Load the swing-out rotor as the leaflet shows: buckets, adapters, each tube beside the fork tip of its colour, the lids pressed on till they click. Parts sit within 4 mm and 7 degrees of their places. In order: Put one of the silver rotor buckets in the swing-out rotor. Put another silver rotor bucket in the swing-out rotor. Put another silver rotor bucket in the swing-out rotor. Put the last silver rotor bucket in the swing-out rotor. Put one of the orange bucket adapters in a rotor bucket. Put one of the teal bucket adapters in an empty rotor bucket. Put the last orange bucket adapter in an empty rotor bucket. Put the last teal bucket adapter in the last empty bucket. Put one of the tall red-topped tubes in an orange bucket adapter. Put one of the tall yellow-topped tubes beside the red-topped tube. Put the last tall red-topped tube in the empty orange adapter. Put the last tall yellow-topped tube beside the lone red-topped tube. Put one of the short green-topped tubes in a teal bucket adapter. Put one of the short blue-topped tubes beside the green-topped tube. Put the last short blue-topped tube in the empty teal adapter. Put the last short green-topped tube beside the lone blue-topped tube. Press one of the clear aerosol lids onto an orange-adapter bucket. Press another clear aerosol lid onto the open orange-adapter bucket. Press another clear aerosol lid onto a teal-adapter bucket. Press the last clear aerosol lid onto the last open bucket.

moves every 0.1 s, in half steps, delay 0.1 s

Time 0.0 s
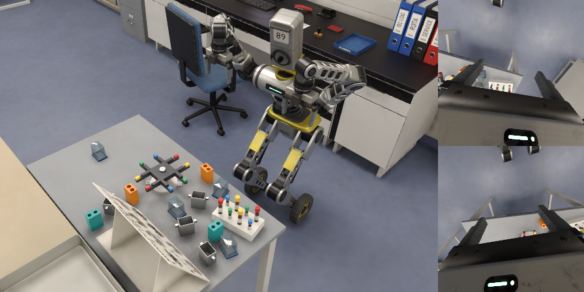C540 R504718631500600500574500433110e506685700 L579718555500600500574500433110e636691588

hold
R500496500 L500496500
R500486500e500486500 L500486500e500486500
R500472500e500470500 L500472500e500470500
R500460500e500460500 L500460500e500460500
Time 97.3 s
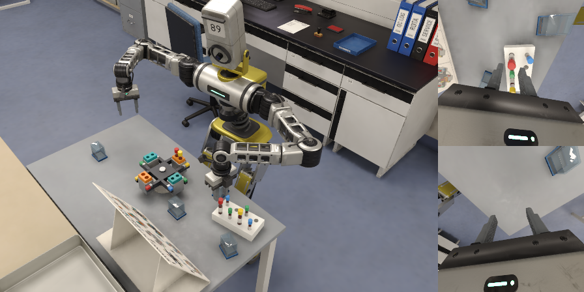C540 R403758619500600500405500470062e413713689 L506768500500600500577500563033e578712499

L500532500
L500522500
L500510500
hold
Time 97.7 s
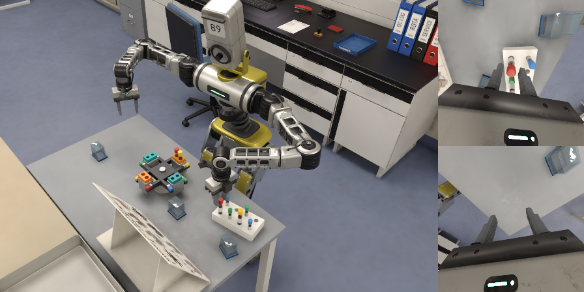C540 R403758619500600500405500470062e413713689 L506774500500600500577500563033e578713499

hold
L500500500502500500481
hold
L500500500500500500500
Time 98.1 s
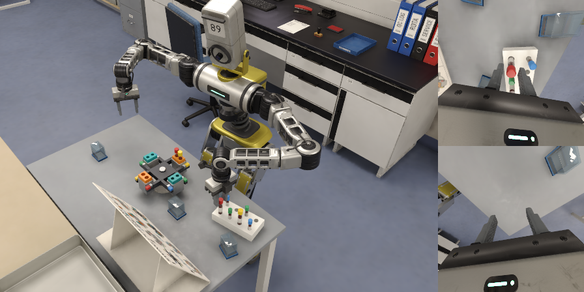C540 R403758619500600500405500470062e413713689 L506774500500600500577500564018e578714499

hold
L500488500500500500494e500490500
Re500494500 L500466500e500480500
L500448500
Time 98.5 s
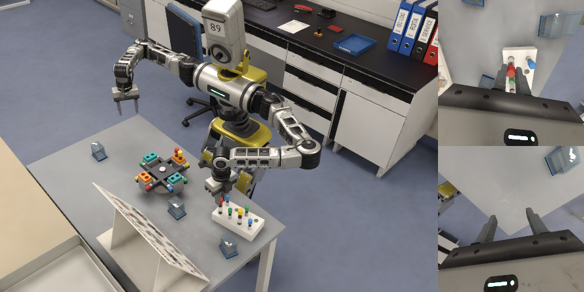C540 R402758618500600500405500470062e413713689 L506772500500600500577500564018e578713499

L500440500
L486434504
L466428514500498500500
L442438526
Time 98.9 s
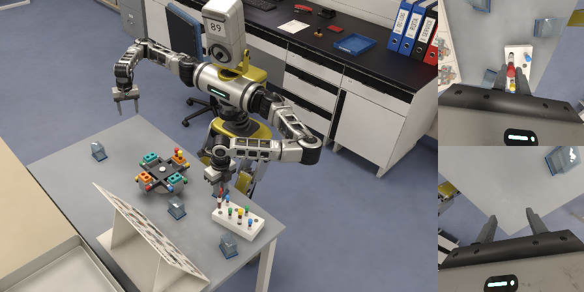C540 R403758618500600500405500470062e413713689 L503757501500600500577500564018e575707498

L420460534500498500500
L406480538500498500500e400476492
L402490540500498500500
L402492542
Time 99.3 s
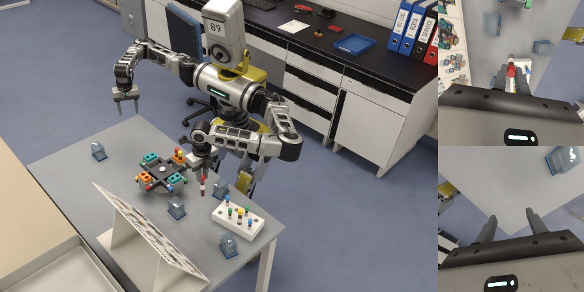C540 R403758619500600500405500470062e413713689 L487751508501600500576499565018e560703497

L402494542500498502500
L402494542500496502500
L404494542
L404494542
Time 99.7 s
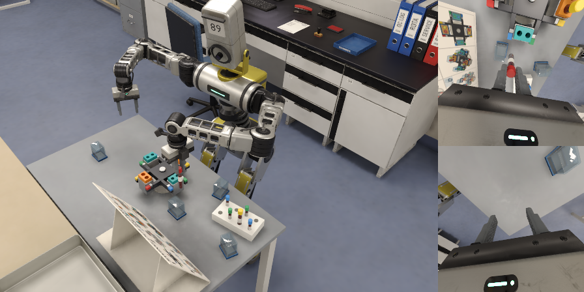C540 R403758619500600500405500470062e413713689 L463749518501600500575499566018e532700501

L402494542500498500500
L404494540
L406494538498498502500
L420494532
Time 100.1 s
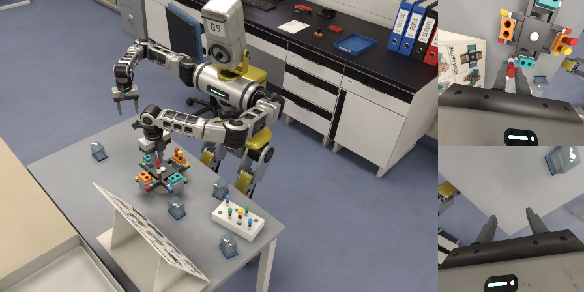C540 R402758619500600500405500470062e413713689 L444748526501600501574499567018e516700509

L440496524500498502500
L464498514
hold
L498500500
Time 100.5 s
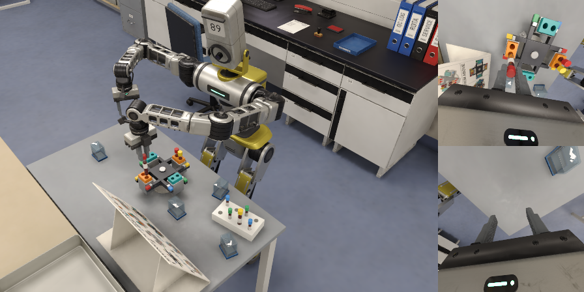C540 R403758619500600500405500470062e413713689 L433747531500600500573499568018e504700519

hold
hold
L500506498
L500514498
L500518498
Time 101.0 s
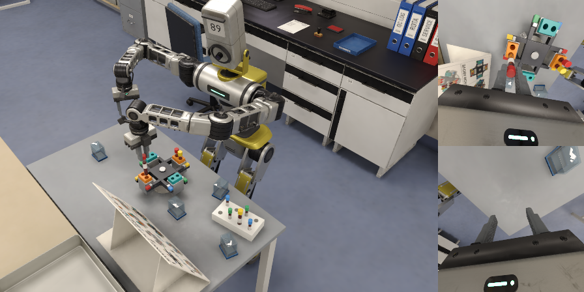C540 R403758619500600500405500470062e413713689 L433748530500600500573500568018e504700518

L500520500
L500528500
L500540500
L500546500
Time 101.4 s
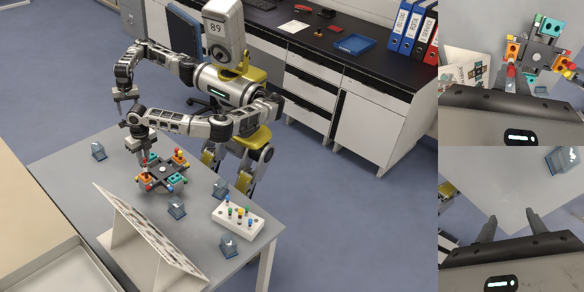C540 R403758619500600500405500470062e413713689 L433754530500600500573500568018e504704518

L500544500
L502544500
L500542500
L500534500
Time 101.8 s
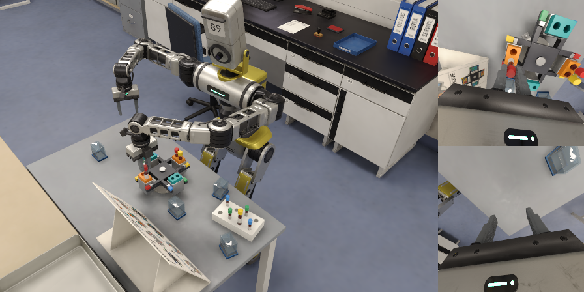C540 R403758619500600500405500470062e413713689 L433764530500600500573500568018e504708517

L500522500
hold
L500502500
hold
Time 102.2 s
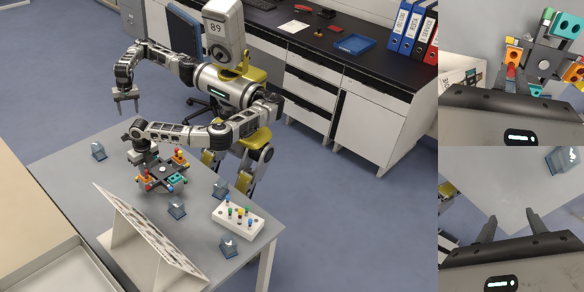C540 R403758619500600500405500470062e413713689 L433767530500600500573500568018e504710517

hold
L500504500500500500512
hold
hold
hold
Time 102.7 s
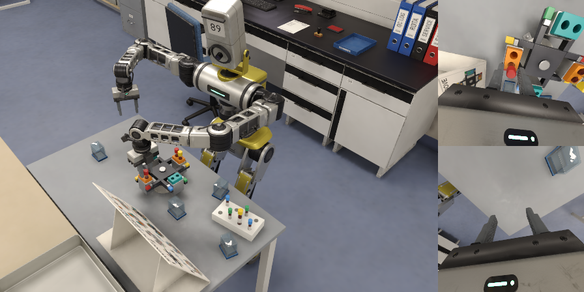C540 R403758619500600500405500470062e413713689 L433768530500600500573500568030e504710517

L500484500
L500458500
L514444494
L538444482
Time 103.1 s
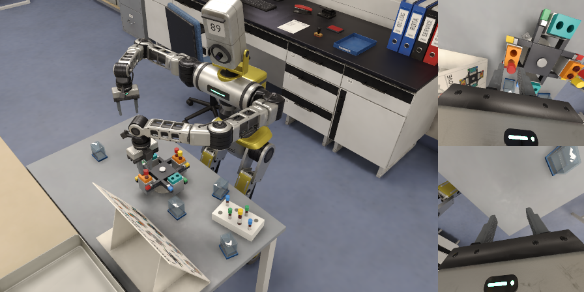C540 R402758619500600500405500470062e413713689 L434761530500600500573500568030e505706516

L562462468500502500503e560470456
L580488460
L592508456500502498500
L594514454500502498500
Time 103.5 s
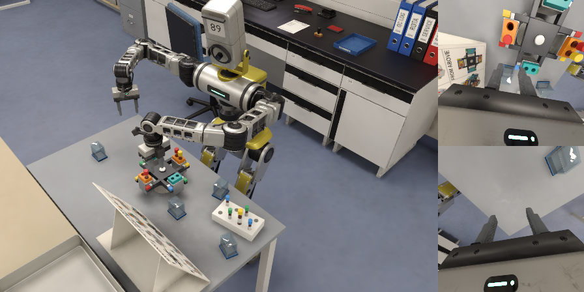C540 R403758619500600500405500470062e413713689 L450757522500600500574500567033e521703505

L594514454
L594514454500502498500
L594514456
L592514456
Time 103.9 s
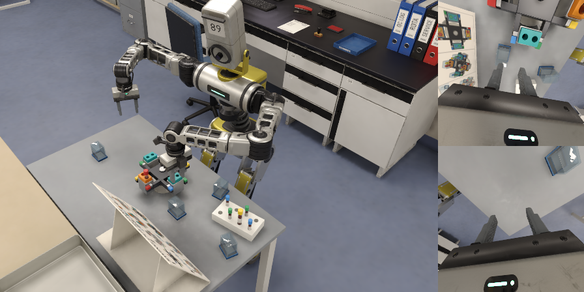C540 R403758619500600500405500470062e413713689 L471759512500600500575500566033e542704498

L592514454500502500500
L592512454
L592512456500502498500
L592512456e594508508
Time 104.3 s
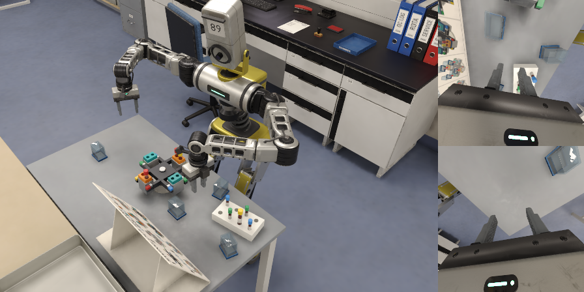C540 R403758619500600500405500470062e413713689 L491762503500600500576501565033e563707496

L594514454500502498500e596504516
L594514454
L590512456502502500500
L586510458
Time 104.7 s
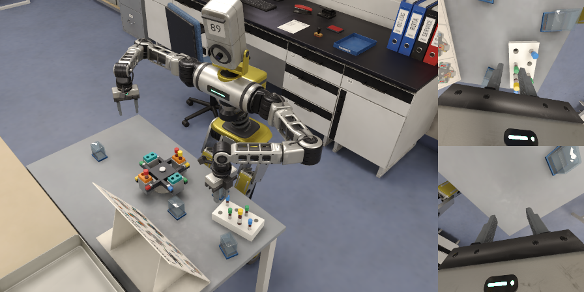C540 R403758619500600500405500470062e413713689 L509765494500600500576500565033e578709499

L574510464
L556508472
L534504482498502498500
L514502494
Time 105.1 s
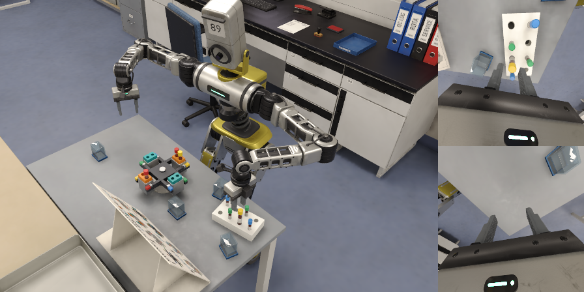C540 R403758619500600500405500470062e413713689 L523767487500600500577500564033e592711505

L502500500
L500500500
hold
L500510500
L502528502
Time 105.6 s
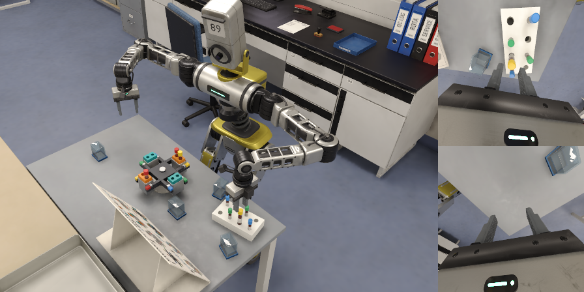C540 R403758619500600500405500470062e413713689 L524767487500600500577500563033e593711506

L502536502
L502532500
L500522500
L500510500
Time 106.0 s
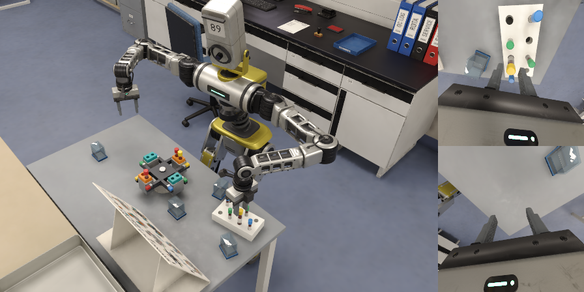C540 R403758619500600500405500470062e413713689 L524774487500600500577500563033e594713506

hold
hold
L500500500500500500481
hold
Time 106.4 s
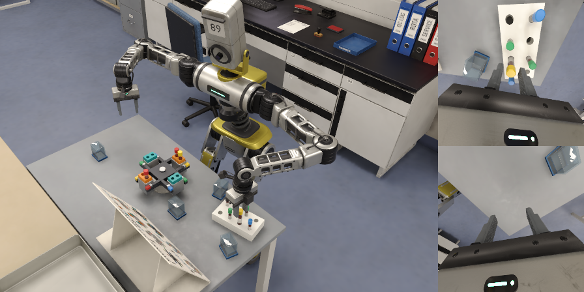C540 R403758619500600500405500470062e413713689 L524774487500600500577500563033e594713506

hold
hold
L500488500
L500466500500500500494
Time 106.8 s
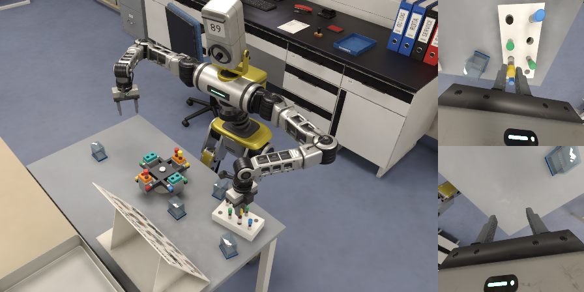C540 R403758618500600500405500470062e413713689 L524774487500600500577500563018e594713506

L500448500
L498440500
L492432504500498500500
L480422510e478474490
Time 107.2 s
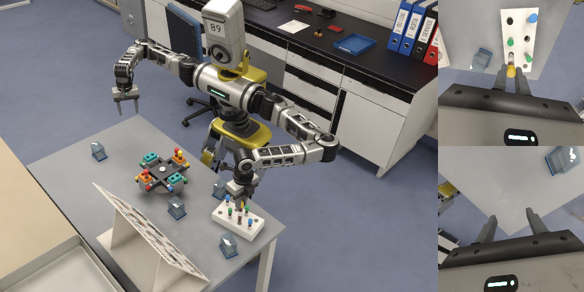C540 R403758619500600500405500470062e413713689 L524763487500600500577500563018e594711506

L456428522e462468482
L430452534
L414474544502498500500
L406480546
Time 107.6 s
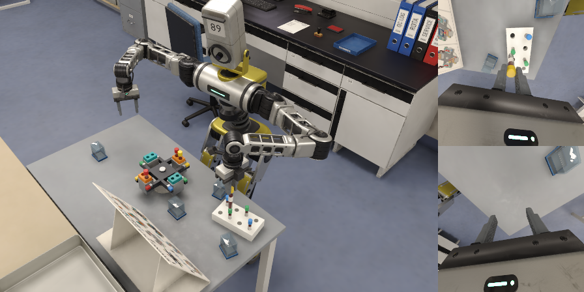C540 R403758619500600500405500470062e413713689 L510749494500600500576500564018e581705501

L406480548500498500500
L408480548
L408480546500498502500e408472494
L406480546500498502500
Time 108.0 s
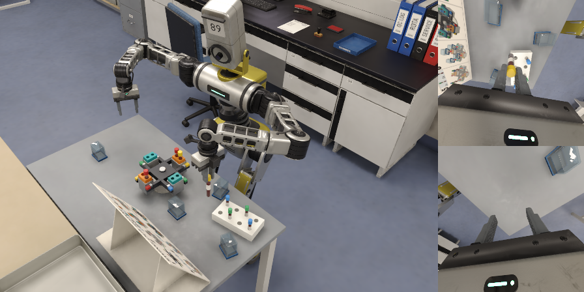C540 R403758619500600500405500470062e413713689 L490745504501600500576500566018e561700497

L408480548
L408480546
L408480546500498502500
L408480548
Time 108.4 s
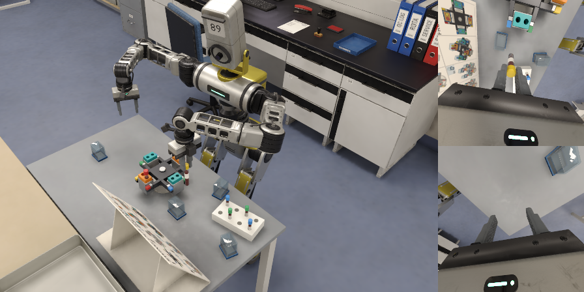C540 R403758619500600500405500470062e413713689 L472741513501600500575499566018e545696499

L408482548
L406482546500498500500
L406480546
L408480546
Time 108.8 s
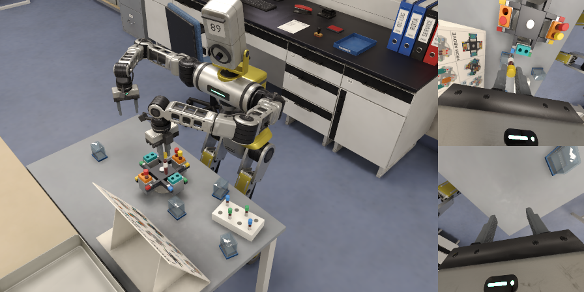C540 R403758618500600500405500470062e413713689 L449736524501600501574499567018e518693509

L408484546498498502500
L408490544
L426512536
L458546520
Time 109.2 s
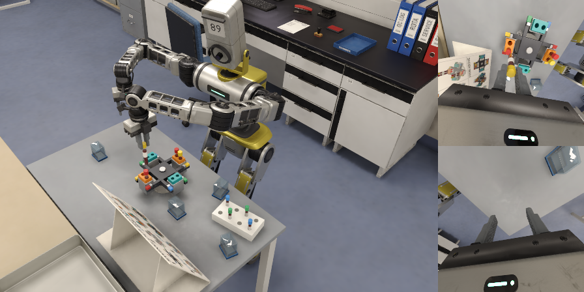C540 R402758619500600500405500470062e413713689 L431735534501600500573499568018e501693525

L486564504500500502500
L498558498
L500538498
L500516500
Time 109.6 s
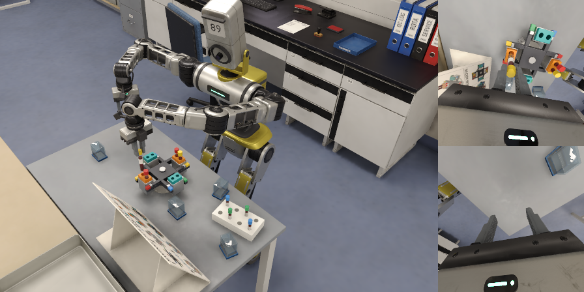C540 R403758618500600500405500470062e413713689 L429746535500600500573500568018e500698524

L500504500
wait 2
L502506500
L504514500
L502518500
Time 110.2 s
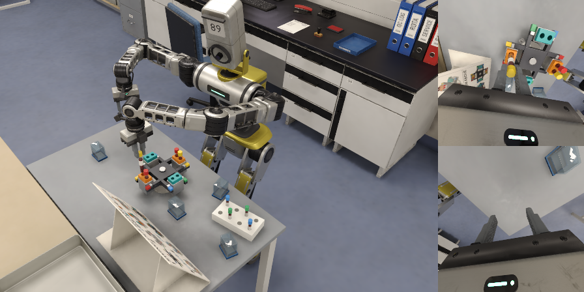C540 R403758619500600500405500470062e413713689 L429748535500600500573500568018e500699523

L500520500
L500530500
L500540500
L500544500
